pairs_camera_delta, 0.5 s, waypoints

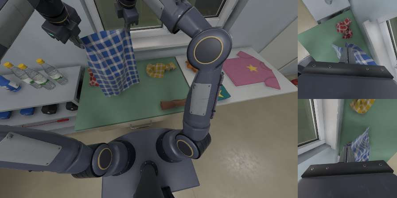R -103 -340 474, -21 9 97, 42 91 1, 2. L -307 -244 425, -21 9 97, 40 -90 17, 2. Base. Head -10 60. Camera 1432, 0 -50 -87

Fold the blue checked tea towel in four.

R: position x=+5 y=-20 z=+2 rotation rx=+2.4 ry=+0.1 rz=+3.0 grip=-1 | L: position x=-13 y=-19 z=+8 rotation rx=+3.0 ry=-0.1 rz=+0.5 grip=-2 | base forward=+0 left=+0 turn_left=+0.0
